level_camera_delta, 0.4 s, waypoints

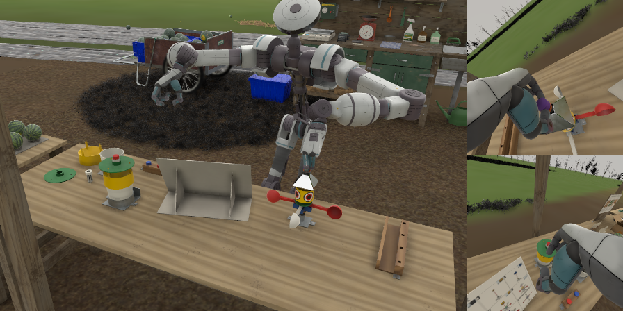R -285 632 1754, 12 93 -35, -95 0 -32, 20, tips 24 30 133, 25 87 135, 8 54 93. L 322 817 1508, 1 100 1, 24 -2 97, 13, tips 25 -34 133, 26 -80 135, 9 -54 89. Base. Camera 1085, 1 45 89, 100 -1 0

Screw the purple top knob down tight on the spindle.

R500500499500500500501t500500500i500500500m500500499 L499499498500577503487t500495498i501505498m500500493 B500500500
